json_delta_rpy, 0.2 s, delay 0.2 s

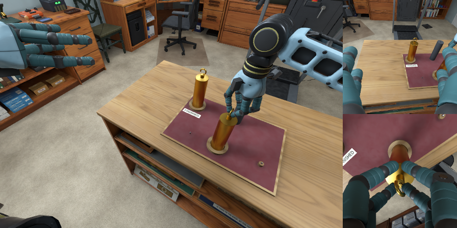R 493 -117 214, 0 0 -100, -86 -52 0, 3, tips 19 -9 131, 19 10 131, -19 10 131, -19 -9 131. L 403 286 421, 83 -47 -29, -47 -88 7, 112, tips 19 66 131, 19 -66 131, -19 -66 131, -19 66 131. Camera 131 17 561, 66 13 -74, 20 -98 0

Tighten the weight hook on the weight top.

{"right": {"position": {"x": -8.4, "y": 1.4, "z": 0.5}, "rotation": {"roll": -0.1, "pitch": 0.1, "yaw": -25.0}, "grip": 0.00, "index": {"index_x": 0.0, "index_y": -1.1, "index_z": 0.0}, "middle": {"middle_x": 0.0, "middle_y": -1.9, "middle_z": 0.3}}}
